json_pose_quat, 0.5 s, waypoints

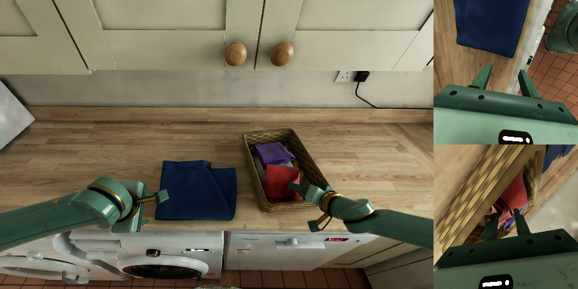R 438 -284 1011, 73 33 -60, 10 81 58, 34. L 327 205 1085, 37 0 -93, -93 0 -37, 57. Base. Head 0 46. Camera 99 0 1582, 70 0 -72, 0 -100 0
{"right": {"position": [0.438, -0.284, 1.011], "rotation": [0.366, 0.166, 0.878, 0.260], "gripper": 0.034}, "left": {"position": [0.327, 0.205, 1.085], "rotation": [0.134, -0.695, 0.693, -0.134], "gripper": 0.057}, "base": [0.000, 0.000, 0.000], "head": [0.001, 0.799]}

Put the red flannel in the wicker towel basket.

{"right": {"position": [0.427, -0.290, 1.022], "gripper": 0.033}}
